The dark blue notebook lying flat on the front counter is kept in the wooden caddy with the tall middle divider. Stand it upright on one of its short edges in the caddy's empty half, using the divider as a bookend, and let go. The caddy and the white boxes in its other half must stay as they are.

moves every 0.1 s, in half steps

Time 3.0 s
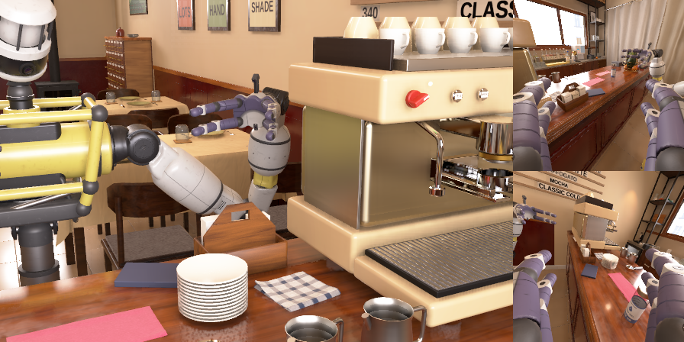C515 R352568532600507503504477403202t529383735i529616735m471616735r471384735e228672548 L485569650460507409408502540202t529617735i529383734m471383734r471617734e499677753

Lt500499500i500501500m500501500r500499500
R488500496 L490506486500504504500t500488500i500512500m500512500r500488500
R470500488 L474518466500510512500i500512500m500512500
R452500479 L457530441502514520500t500489500i500511500m500511500r500489500
R440500475 L445540427502516526500t500494500i500511500m500511500r500489500
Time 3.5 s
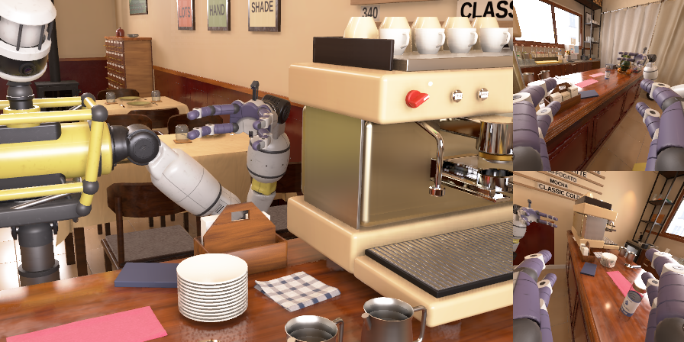C515 R345568529600507502504477403202t529383735i529616735m471616735r471384735e224672549 L479574641453504412412492547182t529604735i529396735m471396735r471604735e497680751

R436500473e464502507 L439542421504516526500t500495500i500511500m500511500r500489500e470538488
R434500473e468502508 L437542417506514526500t500495500i500511500m500511500r500489500e472532492
R442500475 L437542415506512526500t500493500i500511500m500511500r500489500e478524492
R450500479 L435542417508510526500t500492500i500511500m500511500r500489500
R470500488 L437542415510508524500t500492500i500511500m500511500r500489500
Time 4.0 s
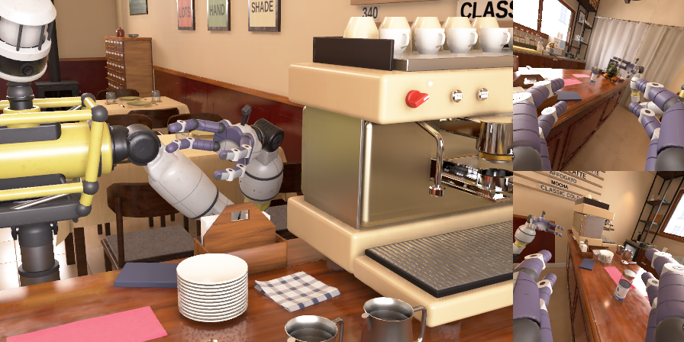C515 R330568523600507503504477403202t529383735i529616735m471616735r471384735e216673551 L461584619442496419424468556153t529593735i529414735m471414735r471586735e491687748

R488500494 L437538417512506522500t500492500i500511500m500511500r500489500
L439536419516504522500t500492500i500512500m500512500r500488500
L439534417522502522500t500491500i500505500m500505500r500490500
L441532421528500520500t500491500i500505500m500505500r500495500
L447528427532498518500t500490500i500503500m500503500r500497500e570416507
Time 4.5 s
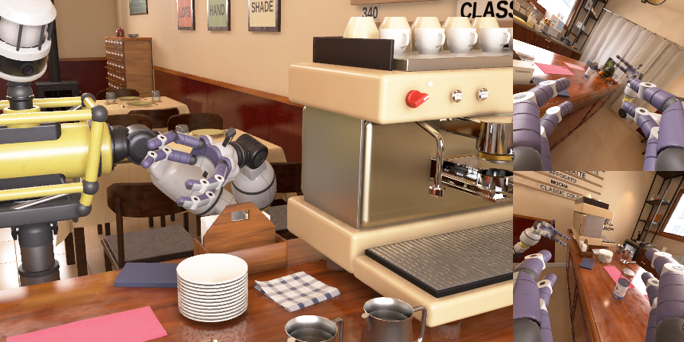C515 R329568523600507503504477403202t529383735i529616735m471616735r471384735e214672551 L445593598439500421435444551129t529580735i529425735m471425735r471573735e498682745

L455522433534496514500t500491500r500499500e584392505
L461520435536494511500t500500499i500505500m500505500r500495500e592370495
R498500500 L469518444534492506500t500498500i500501500m500501500r500499500e584368493
L479512458528490502500t500500499i500502500m500502500r500498500e568376493
L486506470522490500500t500494500i500506500m500506500r500495500e552386493
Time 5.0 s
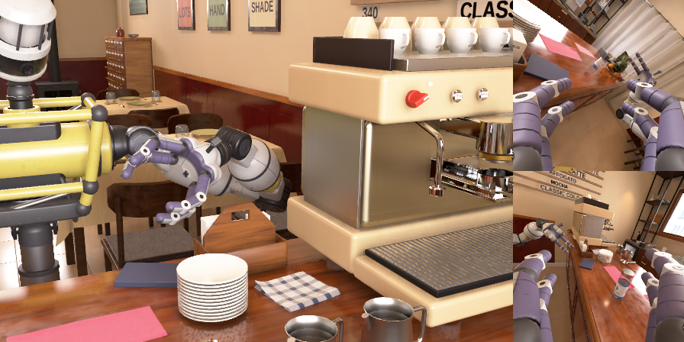C515 R329568523600507503504477403202t529383735i529616735m471616735r471384735e214672551 L436599583442519421438427528119t529574734i529429735m471429735r471570735e519650742

L488506474520490498500t500498500i500499500m500499500r500502500e544394491
L490506476518490498500e536408489
L492502480514490498500e522442472
L494502482514490498500e515478456
L494502482514490500500e509502442
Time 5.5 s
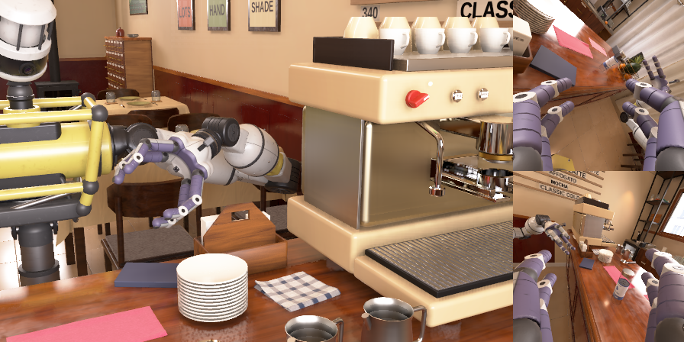C515 R329568523600507503504477403202t529383735i529616735m471616735r471384735e214672551 L434600578449531420436424512118t529572735i529429735m471429735r471571735e527631736

L490502480516488500500e507514428
L490504478516488498500e501522408
L490504478518486496500e498524394
L490504476520486496500e496516384
L490502474518484496500
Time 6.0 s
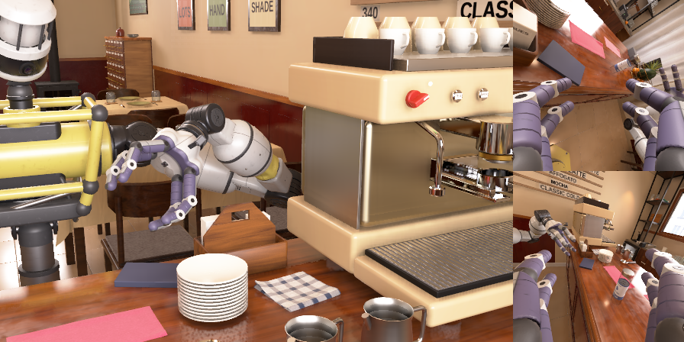C515 R329568523600507503504477403202t529383735i529616735m471616735r471384735e214672551 L432602571460546420435425490118t529572735i529428735m471428735r471572735e527636712

L490504474518482494500
L492504474518480492500
L490506470520476490500
L490508466520472488500
L491508464518470486500
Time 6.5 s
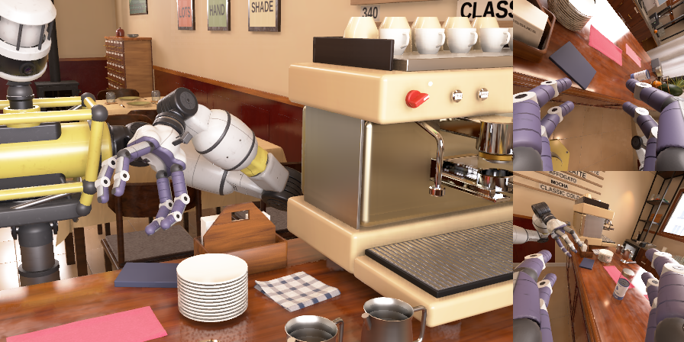C515 R329568523600507503504477403202t529383735i529616735m471616735r471384735e214672551 L431605563481561423435434463118t529572735i529428735m471428735r471572735e525628682

L492506466518470482500
L492506466518470480500
L492506466518470478500
L490508468518470478500
L490508468518472478500e449414401
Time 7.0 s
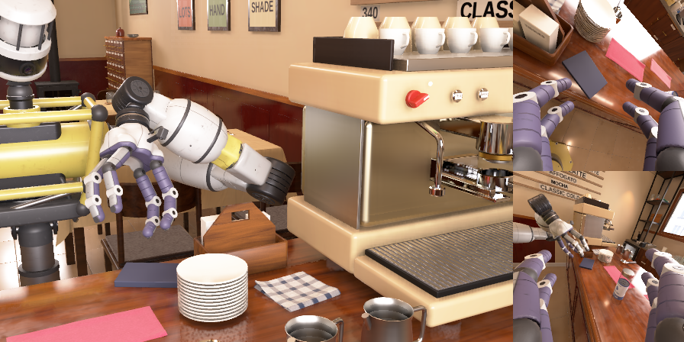C515 R329568523600507503504477403202t529383735i529616735m471616735r471384735e214672551 L430607555513573433439452436118t529572735i529428735m471428735r471572735e513613649

L492508468518472478500e457390423
L494506472516472478500e461376441
L494508476514474480500e459372455
L494508476514476482500e460372467
L496508476514476482500e452372471
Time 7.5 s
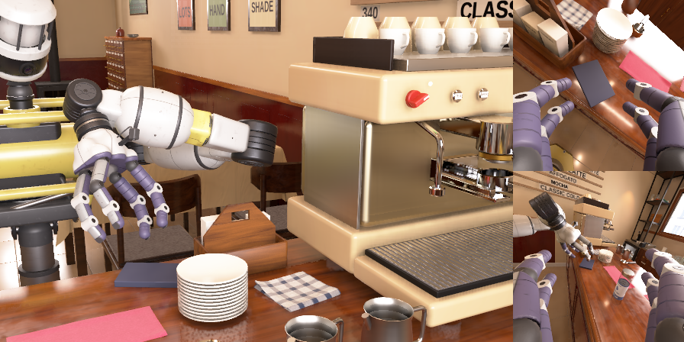C515 R329568523600507503504477403202t529383735i529616735m471616735r471384735e214672551 L431610548543576451451474417118t529572735i529428735m471428735r471572735e501581634

L496508476514476484500e440376471
L494512476512474482500e426378469
L494510474512472482500e414384467
L494512476510472480500e406398467
L496510474510472480500e398408467
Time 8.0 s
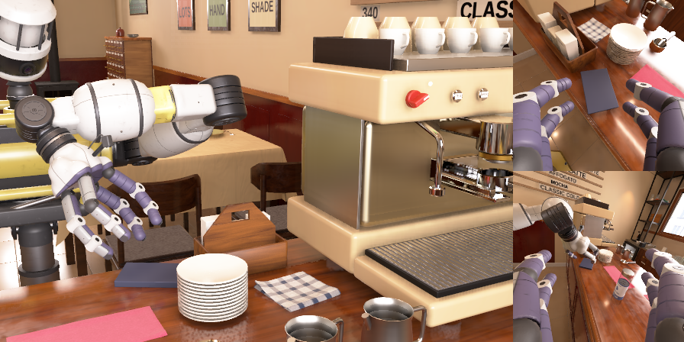C515 R329568523600507503504477403202t529383735i529616735m471616735r471384735e214672551 L431612543568569474473491404118t529572735i529428735m471428735r471572735e479550624

L494512478508474480500e392422466
L494512478508474480500e390434468
L494512482506480484500e404454473
L496510484504484486500e418466479
L496506492502492492500e452480489
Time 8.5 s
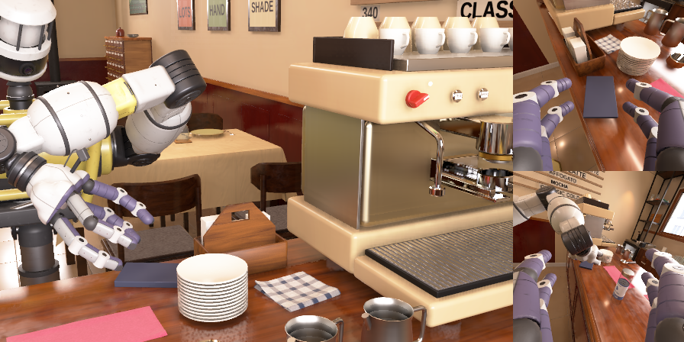C515 R329568523600507503504477403202t529383735i529616735m471616735r471384735e214672551 L431614539582557496495501400118t529572735i529428735m471428735r471572735e451535616

hold
L500502500498502502500
hold
L500504498
L502514496e494494502
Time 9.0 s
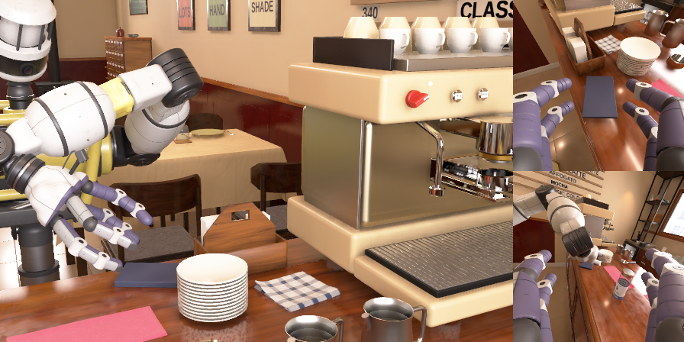C515 R329568523600507502504477403202t529383735i529616735m471616735r471384735e214672551 L431614539582557495494500400118t529572735i529428735m471428735r471572735e449534615

L506530494e482484502
L506538494e474478504
L504536496t500496500i500503500m500503500r500497500e472476504
L502530500t500495500i500505500m500505500r500495500e478480506
L502524502t500495500e484484506
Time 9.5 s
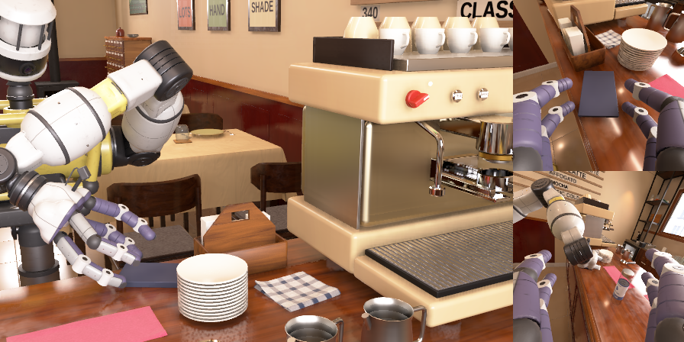C515 R329568523600507503504477403202t529383735i529616735m471616735r471384735e214672551 L433623538583556496495500400111t529568735i529431735m471431735r471569735e442529615

L500512500t500496500i500505500m500505500r500495500e494490504
L498504500i500504500m500504500r500496500
Lt500498500i500502500m500502500r500498500
Lt500497500i500504500m500504500r500496500
L502500500t500499500i500501500m500501500r500499500
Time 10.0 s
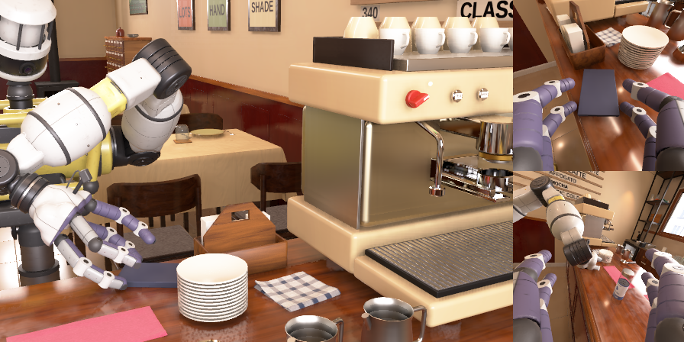C515 R329568523600507503504477403202t529383735i529616735m471616735r471384735e214672551 L433625538582557495494500400102t529564735i529436735m471436735r471564735e441528616

L500502500i500500499m500500499r500500499e496496502
L500506500t500501500i500499500m500499500r500501500e486490504
L500506500i500499500m500499500r500501500e488490504
hold
hold
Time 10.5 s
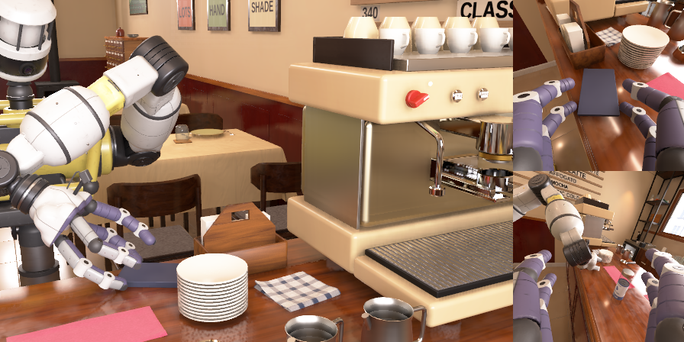C515 R329568523600507503504477403202t529383735i529616735m471616735r471384735e214672551 L433625538582557495494499400104t529564735i529435734m471435734r471564734e439527617

Lr500502500
hold
L500506500
L500510500r500502501
hold
Lr500503501
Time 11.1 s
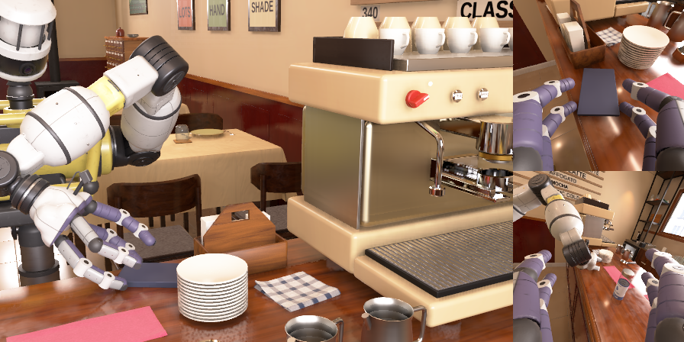C515 R329568523600507503504477403202t529383735i529616735m471616735r471384735e214672551 L433625538582557494494498400104t529564735i529435734m471435734r471563734e440527617

hold
hold
L500506498t500491500i500510500m500510500r500491501
L500504498t500488500i500512500m500512500r500488500
L500502500t500488500i500512500m500512500r500488500
Lt500495500i500505500m500500499r500495500
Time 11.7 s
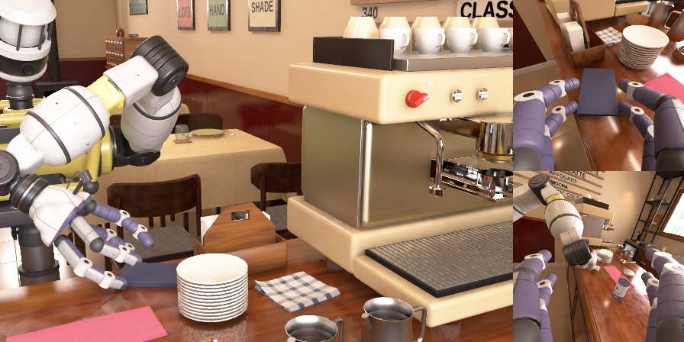C515 R329568523600507503504477403202t529383735i529616735m471616735r471384735e214672551 L432625538582557494494498400080t529553735i529447735m471438735r471560735e439526617

L502502500t500495500i500505500r500501500
Lt500499499i500502499m500503499r500496499
Lt500496499i500506499m500509499r500492499
Li500505499
Lt500497500i500505500m500509500r500491499
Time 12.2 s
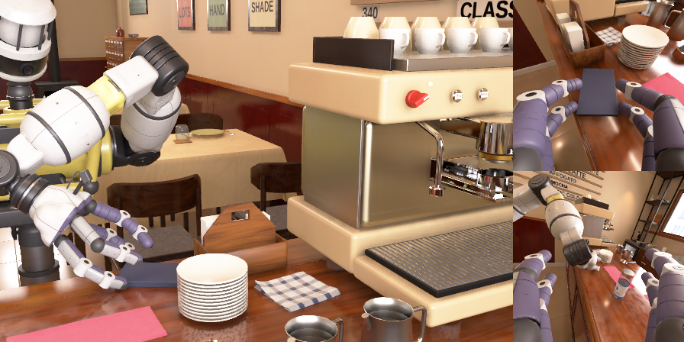C515 R329568523600507503504477403202t529383735i529616735m471616735r471384735e214672551 L432625538582557495494499400070t529548734i529453734m471438734r471560735e440526617

Lt500498500i500503500
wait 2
Lm500509499
L500504502502504496500
L498504504502508490500
L496506504500512486500
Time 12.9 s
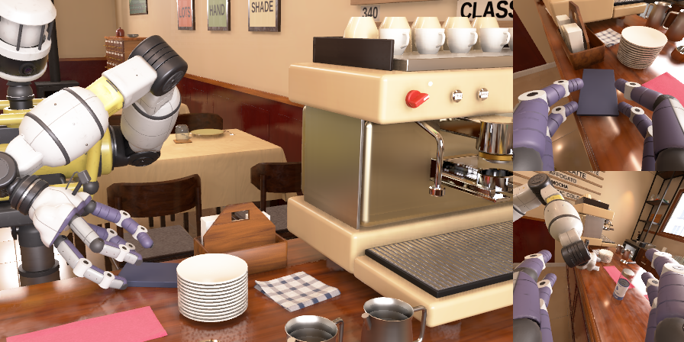C515 R329568523600507503504477403202t529383735i529616735m471616735r471384735e214672551 L432625538583555493492499400067t529547734i529455734m471438734r471560734e438526616

L496506504500516482500
L496508508498520478500
L496508508498522474500
L498510508496520474500
L500512508494520476500
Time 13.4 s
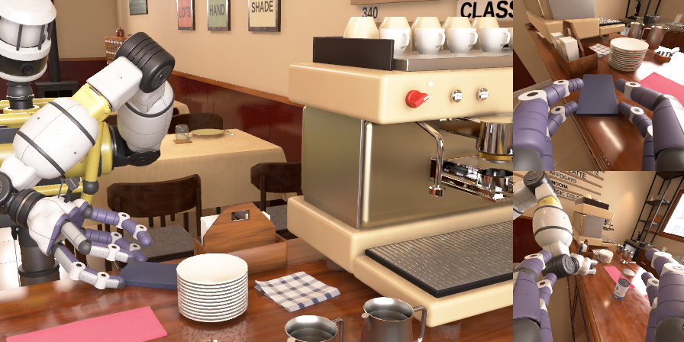C515 R329568523600507503504477403202t529383735i529616735m471616735r471384735e214672551 L431625539590537478476500403067t529547734i529455734m471438734r471559734e430524616

L500512508496518482500
L500512508496514486500
L500512504496508486500
L496514504496502486500
L496514502498500488500
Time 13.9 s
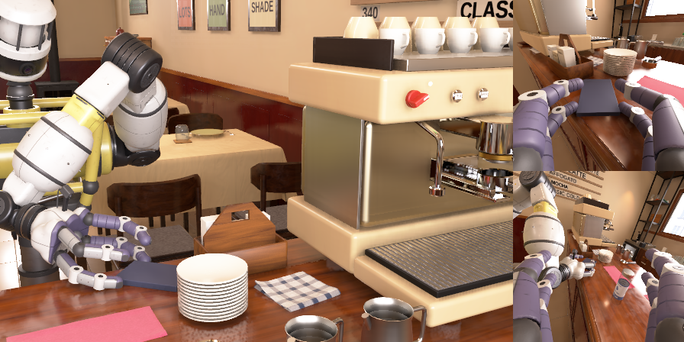C515 R329568523600507503504477403202t529383735i529616735m471616735r471384735e214672551 L431626540592522468467500406067t529547734i529455734m471439734r471560734e422525614

L500512502498502492500
L502500500502504502500
L506484500504506508500
L512464498506510514500
L512446498506514516500
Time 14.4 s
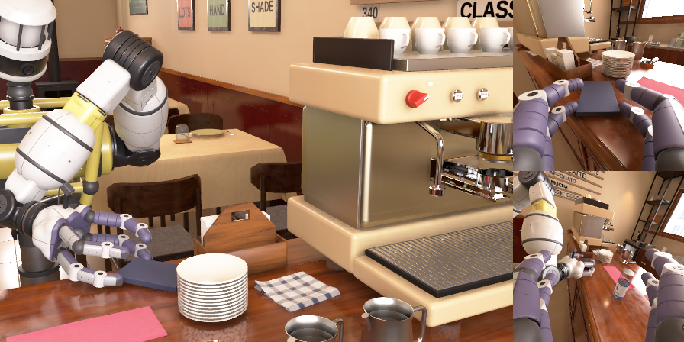C515 R329568523600507503504477403202t529383735i529616735m471616735r471384735e214672551 L431623540591523464463500407067t529547734i529455734m471439734r471560734e425521617

L518426496506518516500e569430579
L522418494506524512500
L530406492506530510500
L536404491504532508500
L544404487504532508500e608454624
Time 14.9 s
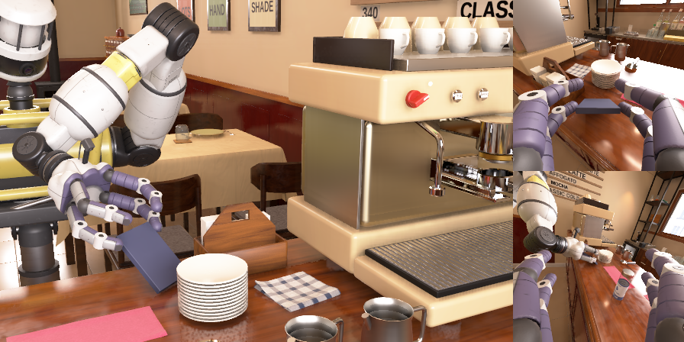C515 R329568523600507502504477403202t529383735i529616735m471616735r471384735e214673551 L437602538577535447443501418067t529547734i529455734m471439734r471560735e448504641

L548402483506532510500e614468630
L554406483506532510500e618488628
L560412479506532508500e618508624
L566420473506534508500e612526614
L570426471506534506500e608538608
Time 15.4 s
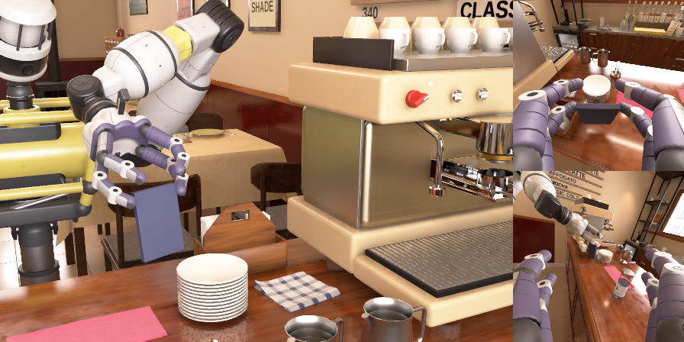C515 R329568523600507502504477403202t529383735i529616735m471616735r471384735e214673551 L449580532558544431423501436067t529547734i529455734m471439734r471560735e478502673

L582444487504532506500e606550606
L592466509502528504500e604562608
L598484527500520502500e595566603
L594492535498514502500
L584496535498508502500e577582573
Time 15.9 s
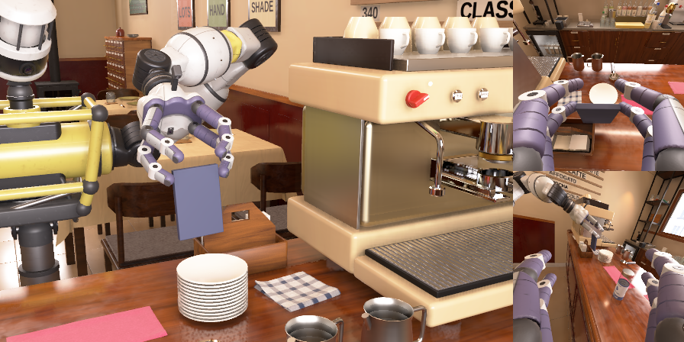C515 R329568523600507502504477403202t529383735i529616735m471616735r471384735e214672551 L472569533537549421409501458066t529547734i529455734m471439734r471560735e503517700

L572500533498504500500e573592549
L560504527e560582531
L546502523e542564521
L526500514e522536508
hold
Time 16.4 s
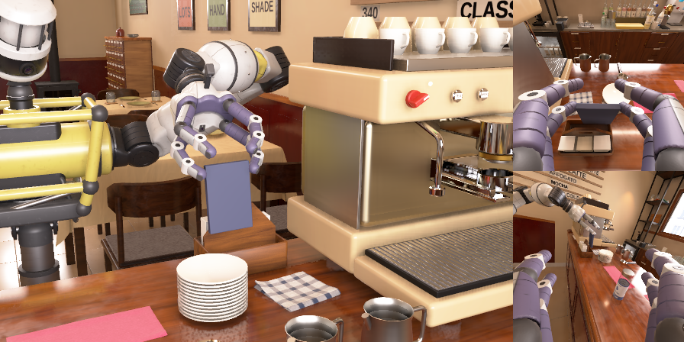C515 R329568523600507503504477403202t529383735i529616735m471616735r471384735e214672551 L486569540534548420408500461066t529547734i529455734m471439734r471560735e517536709

hold
hold
hold
hold
hold
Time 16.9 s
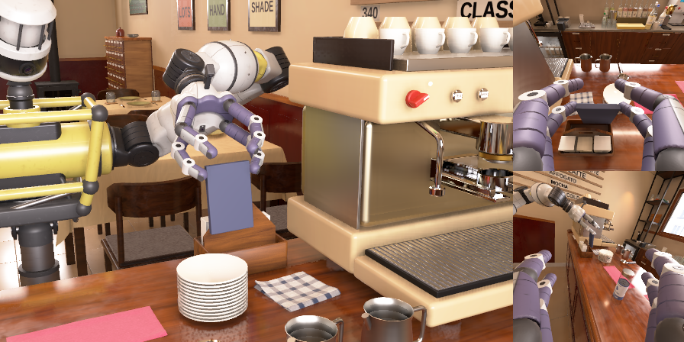C515 R329568523600507503504477403202t529383735i529616735m471616735r471384735e214672551 L486569540535548420408500460066t529547734i529455734m471439734r471560735e517536708

hold
hold
hold
hold
hold
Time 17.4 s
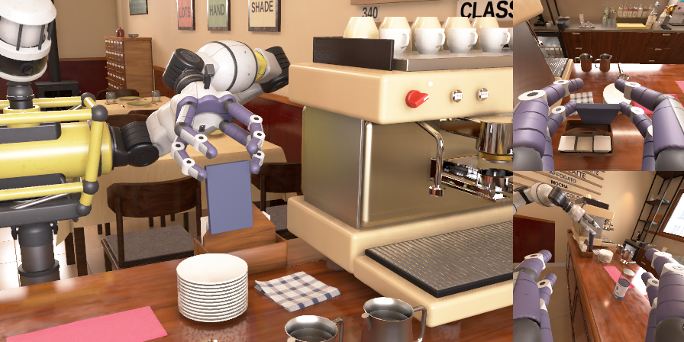C515 R329568523600507503504477403202t529383735i529616735m471616735r471384735e214672551 L486569540535548420408500460066t529547734i529455734m471439734r471560735e517536708

hold
hold
hold
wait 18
L512514508500502502500
L524532516
